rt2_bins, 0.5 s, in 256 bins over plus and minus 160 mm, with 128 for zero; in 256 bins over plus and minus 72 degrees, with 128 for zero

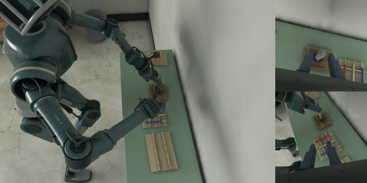R 488 -184 190, 15 64 -75, 97 -25 -2, 28. L 542 13 121, 60 1 -80, 1 -100 0, 36. Base. Camera 374 -865 1154, 4 61 -79, 100 -8 0

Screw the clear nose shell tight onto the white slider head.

0 128 128 128 128 128 128 191 128 128 130 128 163 128 172 128 128 128
